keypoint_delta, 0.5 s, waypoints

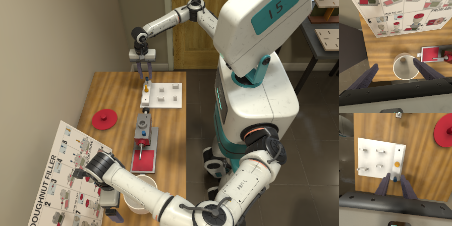R -167 926 950, 0 100 -1, -100 0 5, 38. L -199 827 259, 0 100 0, -3 0 100, 128. Base. Camera 1864, -3 80 60, 100 4 0

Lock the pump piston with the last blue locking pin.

R499510525501501502501501502 L500500500 B500500500
